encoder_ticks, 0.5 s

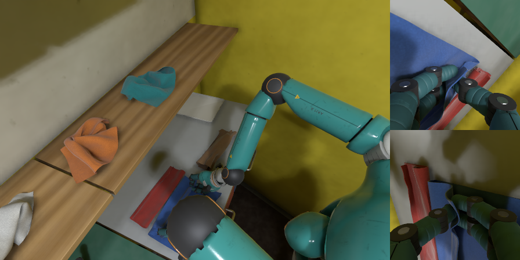R joints 102 41 -121 107 29 -53 -57, 543 -114 842, 67 4 -74, -74 -2 -68, 0, tips 0 -5 146, 12 4 147, -12 4 148. L joints 122 15 -146 106 -144 46 -171, 537 94 848, 71 6 -70, 56 55 62, 0, tips 0 2 146, 12 -5 147, -12 -8 148. Torso joints 482. Base. Camera 236 279 1659, 40 -58 -71, -86 -50 -7
3210,2516,666,3271,2379,1444,1398,0,0,-5,146,12,4,147,-12,4,148,3435,2223,384,3249,410,2574,101,0,0,2,146,12,-5,147,-12,-8,148,482,0,0,2048

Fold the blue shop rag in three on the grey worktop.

3196,2514,669,3292,2335,1396,1428,0,0,10,139,12,-7,141,-12,-9,141,3432,2216,386,3271,391,2616,120,0,0,-12,138,12,7,141,-12,7,141,482,0,0,2048
